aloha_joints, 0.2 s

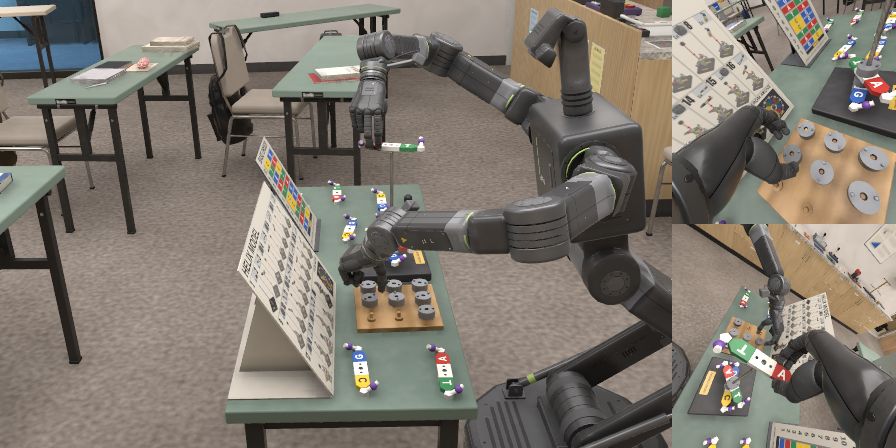R joints 130 33 -96 88 129 -66 -21, 494 -38 317, -3 1 -100, 24 97 1, 21, tips 15 28 124, 23 64 125, 6 63 126, -10 43 56, -22 41 51. L joints 111 56 -114 102 110 -36 3, 521 176 70, -19 -25 -95, -81 59 0, 45, tips 15 -17 124, 24 -76 125, 7 -77 125, -10 -40 66, -21 -39 60. Torso joints 174. Base. Camera 553 1537 821, 2 -91 -41, -100 -1 -3
[1.940, 0.979, -1.994, 1.776, 1.918, -0.621, 0.059, 0.47, 0.015, -0.017, 0.124, 0.024, -0.076, 0.125, 0.007, -0.077, 0.125, -0.010, -0.040, 0.066, -0.021, -0.039, 0.060, 2.266, 0.571, -1.667, 1.539, 2.252, -1.160, -0.359, 0.21, 0.015, 0.028, 0.124, 0.023, 0.064, 0.125, 0.006, 0.063, 0.126, -0.010, 0.043, 0.056, -0.022, 0.041, 0.051, 0.174, 0.000, 0.000, 0.000]

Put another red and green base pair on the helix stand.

[1.940, 0.980, -1.994, 1.777, 1.918, -0.621, 0.060, 0.47, 0.015, -0.017, 0.124, 0.023, -0.076, 0.125, 0.007, -0.077, 0.125, -0.010, -0.040, 0.066, -0.021, -0.039, 0.060, 2.259, 0.577, -1.670, 1.553, 2.245, -1.150, -0.355, 0.06, 0.017, 0.050, 0.118, 0.022, 0.053, 0.122, 0.005, 0.052, 0.121, -0.010, 0.043, 0.055, -0.021, 0.041, 0.052, 0.174, 0.000, 0.000, 0.000]
